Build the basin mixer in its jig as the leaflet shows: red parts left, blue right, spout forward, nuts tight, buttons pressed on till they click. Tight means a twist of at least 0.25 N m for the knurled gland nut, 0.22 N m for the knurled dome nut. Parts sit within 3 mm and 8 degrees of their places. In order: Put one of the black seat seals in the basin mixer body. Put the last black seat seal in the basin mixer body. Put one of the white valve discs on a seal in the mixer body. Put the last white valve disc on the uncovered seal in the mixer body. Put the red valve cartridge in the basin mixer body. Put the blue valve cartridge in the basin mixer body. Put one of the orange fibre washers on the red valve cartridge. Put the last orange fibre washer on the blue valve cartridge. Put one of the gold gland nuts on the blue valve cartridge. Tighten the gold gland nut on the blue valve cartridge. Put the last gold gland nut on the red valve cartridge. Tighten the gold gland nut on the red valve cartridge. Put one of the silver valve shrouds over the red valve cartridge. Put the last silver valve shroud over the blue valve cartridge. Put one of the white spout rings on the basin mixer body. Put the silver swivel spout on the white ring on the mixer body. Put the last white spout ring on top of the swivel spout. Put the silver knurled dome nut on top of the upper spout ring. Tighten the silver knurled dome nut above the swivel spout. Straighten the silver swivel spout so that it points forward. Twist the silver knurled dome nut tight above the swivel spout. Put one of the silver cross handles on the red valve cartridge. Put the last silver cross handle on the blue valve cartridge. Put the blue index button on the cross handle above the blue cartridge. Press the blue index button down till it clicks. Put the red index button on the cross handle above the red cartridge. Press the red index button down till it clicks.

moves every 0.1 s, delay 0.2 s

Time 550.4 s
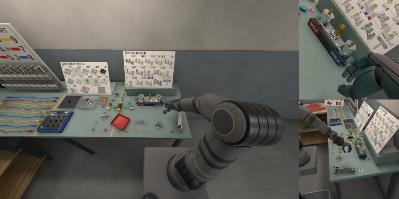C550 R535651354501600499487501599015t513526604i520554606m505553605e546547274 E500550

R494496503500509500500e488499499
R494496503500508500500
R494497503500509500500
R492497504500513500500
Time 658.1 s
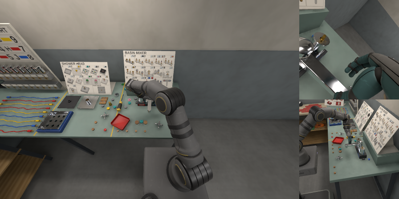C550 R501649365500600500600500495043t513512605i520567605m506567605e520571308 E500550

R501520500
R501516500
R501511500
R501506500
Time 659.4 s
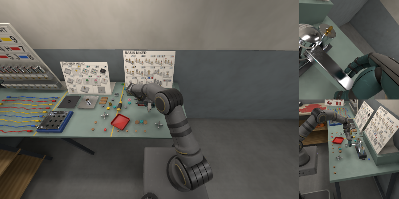C550 R501657365500600500600500495033t513517605i520562605m506562605e520575311 E500550

Rt502519494i499493498m499492496
Rt503529488i498488496m499487494
Rt503529488i498486496m499486494
Rt503530488i498485496m499484494
Rt503529488i499485495
hold
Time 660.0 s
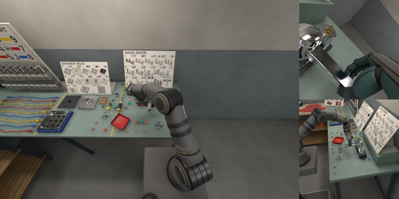C550 R501657365500600500600500495022t513522604i520557605m505557605e520575311 E500550

R503499500500498500500t503528488m500486494
R505499500500496500500t503527489i498487496
R507499500500494500500t503526490i498488497m499487495
R508499500500493500500m499488496
R509499500499493500500t502526491i499489497m499489496
R510499500499493500500t501525491i499490497m500490496
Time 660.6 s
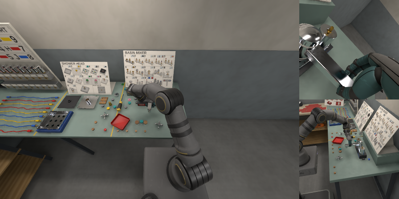C550 R502657365500600500600500500022t513521604i519556605m505556605e521573310 E500550

R510499500500493500500t501524491i500491497m500491496
R511499500500493500500t501524492m500492497
Rt500524492i500493498m500494497
Rm500495498
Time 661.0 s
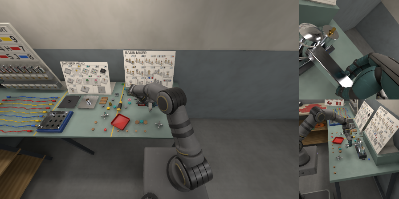C550 R504657365500600500600500508023t514519605i520555605m505554604e523571308 E500550

Ri499494498
hold
hold
R507499501500499499500
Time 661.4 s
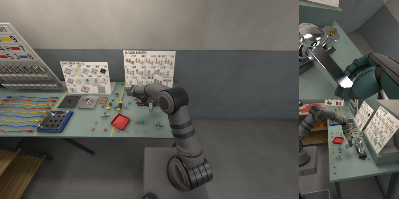C550 R505657365499600500599501511023t514519605i520555604m506554604e523570308 E500550

R507499501500498499500t498524492
hold
hold
hold
Rt499519495i500496499m499497499
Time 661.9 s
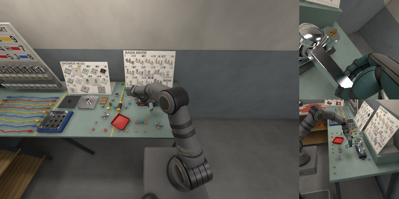C550 R505657365500600500599500513023t514519605i520555604m506554604e524570308 E500550

Rt499507499i500499500m500499500
Rt500499500i500501500m500501500
Ri500502500
R504500500t500501499i500503500m500503500
Rt500502499i500503500m500503500
Rt499500499i500506500m500507500
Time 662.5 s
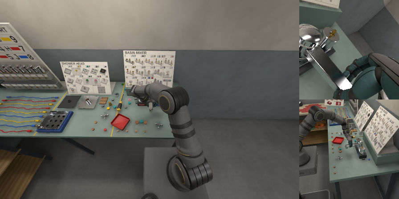C550 R506657366500600500599500513030t514512605i520556604m506554604e523570308 E500550

Rt498502500i500505501m500507501
R502499500t498505500i500504501
R501492500t498507500
R501484500t498507499i500501500m500501500
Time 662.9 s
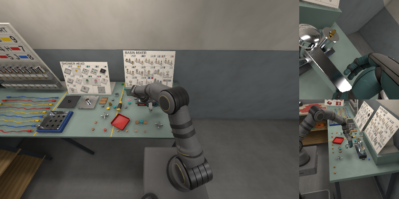C550 R506657366500600500599500513040t514510605i520562605m506562605e523570308 E500550

R502473500t498508499m500501500
R502465500t498508499i500501500
R501460500t500503500
R500461500t501499500
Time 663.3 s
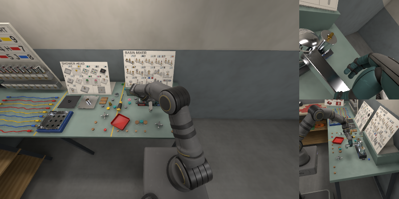C550 R506652366500600500599500513035t512516604i520563605m506563605e524567306 E500550

R501472500t501497501
hold
R501495500
hold
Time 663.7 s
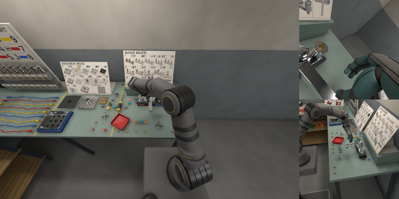C550 R506640366500600500599500513036t512515605i520563605m506564605e525563302 E500550

hold
hold
R501496502500496500500t500495500i500505500m500505500
R501493504500493500500
R500492507500487500500
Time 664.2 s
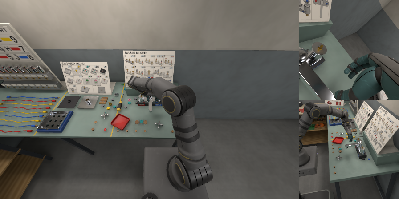C550 R506639366500600500599500514038t512514605i520565605m506565605e525563302 E500550

R500493509500483500500
R499494511500479500500
R499495512500477500500
R499497512500476501500
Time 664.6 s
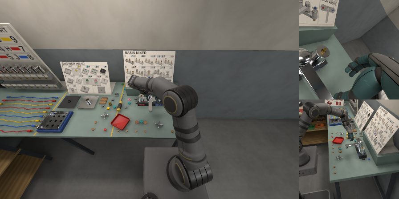C550 R506637368500600500596500528045t512510605i520568605m506568605e527561300 E500550

R499498513500476501500
R499499512500477501500
R499499513500477500500
R499499513501477500500
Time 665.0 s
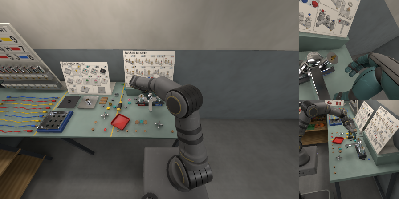C550 R505636372500600500585500553046t512510605i520568605m506568605e529559298 E500550

R499500513501476500500e511495497
R499500513501476500500
R499501512500476500500
R499501512500477501500
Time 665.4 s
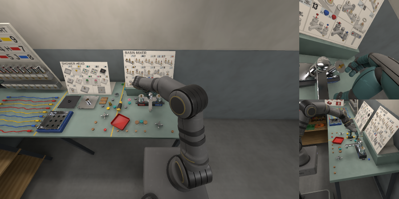C550 R504637376500600500568500573046t512510605i520568605m506568605e532558297 E500550

R500501512500477501500
R500501513500477501500
R500502513500476500500
R499503512500476500500
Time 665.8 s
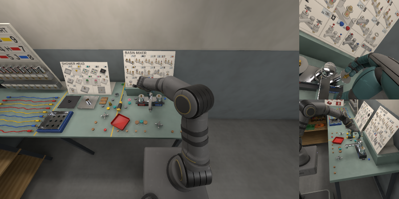C550 R504637381500600500543500590046t512510605i520568605m506568605e535557297 E500550

R499503512500476500500
R499503513500477500500
R499503513501477501500
R499505513500477501500
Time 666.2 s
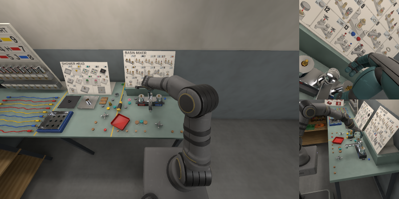C550 R503638384501600500520500598046t512510605i520568605m506568605e538557298 E500550

R499506512500477501500
R499506512500478500500
R500507511500480500500
R500508509500484501500
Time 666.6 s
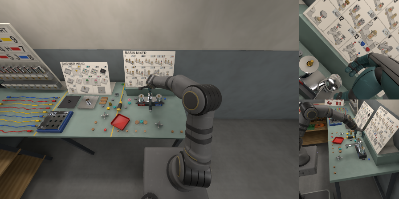C550 R503640388500600499493501600046t512510605i520568605m506568605e543560301 E500550

R500508507501488501500
R500506504
hold
R501501500500499500500
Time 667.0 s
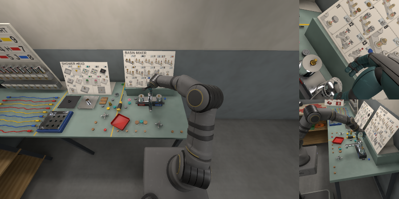C550 R502643391500600500474500597046t512510605i520568605m506568605e547563305 E500550

R501500500
hold
hold
R501507500
R501513499
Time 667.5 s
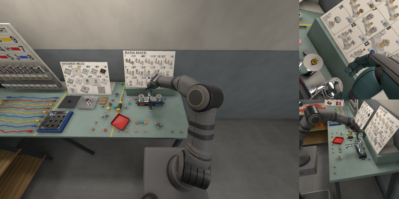C550 R502643392500600500473500596046t512510605i520568605m506568605e547563305 E500550

R501518499
R500519499
R501517500
R500514500
